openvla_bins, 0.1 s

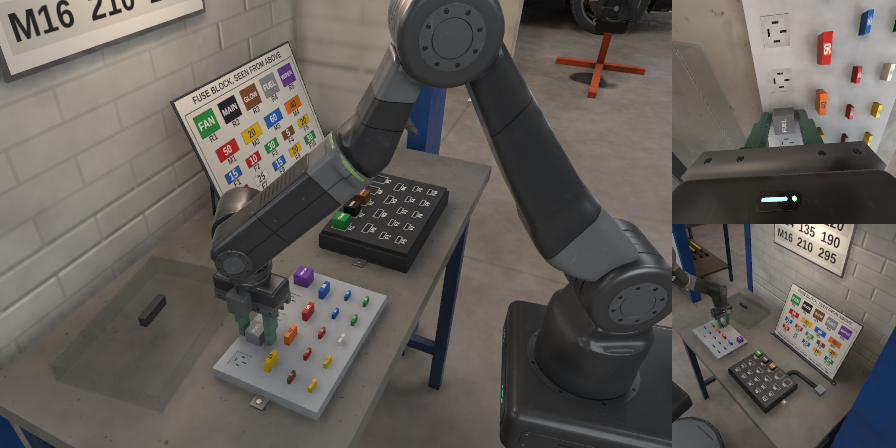R -129 177 860, 0 81 58, 90 25 -36, 40. Base. Camera 653, -1 -82 -58

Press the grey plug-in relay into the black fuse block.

128 126 127 128 128 128 92 128 128 128
